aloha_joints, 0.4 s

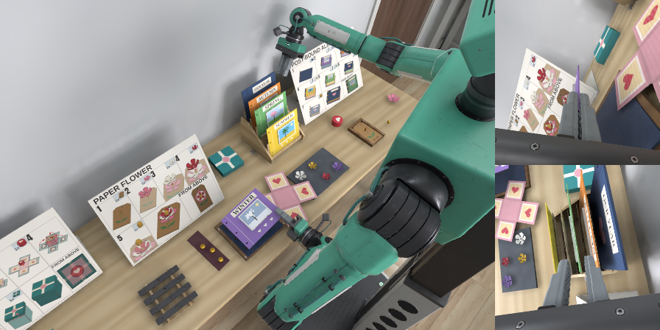R joints 46 37 -32 63 -101 94 -68, 680 -353 1103, -5 52 -85, 97 -19 -17, 18. L joints 17 27 -99 87 102 82 44, 390 79 903, 99 -15 -3, -6 -20 -98, 1. Torso joints 911. Base. Camera 112 671 2068, 34 -48 -81, -80 -60 1
[0.305, 0.476, -1.729, 1.510, 1.784, 1.423, 0.766, 0.01, 0.811, 0.650, -0.561, 1.100, -1.755, 1.647, -1.180, 0.16, 0.911, 0.000, 0.000, 0.000]

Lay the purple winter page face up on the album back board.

[0.305, 0.476, -1.729, 1.511, 1.783, 1.425, 0.764, 0.00, 0.832, 0.602, -0.589, 0.984, -1.788, 1.585, -1.263, 0.16, 0.911, 0.000, 0.000, 0.000]
